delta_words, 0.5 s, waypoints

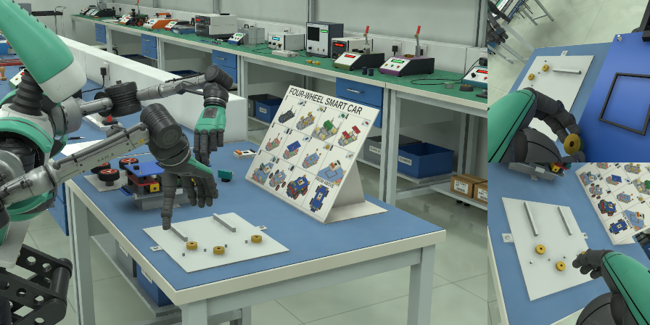R -121 444 1231, 0 100 0, 34 0 94, 96, tips 15 -21 118, 21 114 119, 4 115 121, -12 116 117, -27 111 98. L -105 470 1722, 1 100 0, 21 0 98, 16, tips 16 -31 124, 24 -63 125, 6 -62 125, -10 -42 57, -22 -41 51. Base. Camera 583, 0 27 96, 100 1 0

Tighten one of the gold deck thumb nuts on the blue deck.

R right 0 tipaway 0t500501500i499500500m500500500r500500500l500502498 L right 1 up 1 near 2 cw 32 close 15t500485495i499508497m500506497r499499499l500499499 B500500500
